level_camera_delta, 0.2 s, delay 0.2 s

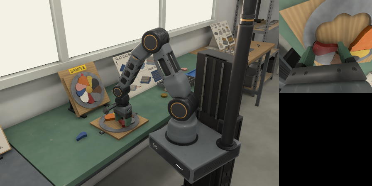R -102 713 1150, 0 100 0, -71 0 70, 69. Base. Camera 755, -1 43 90, 100 2 0

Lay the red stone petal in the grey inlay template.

R501505499500500500482 B500500500
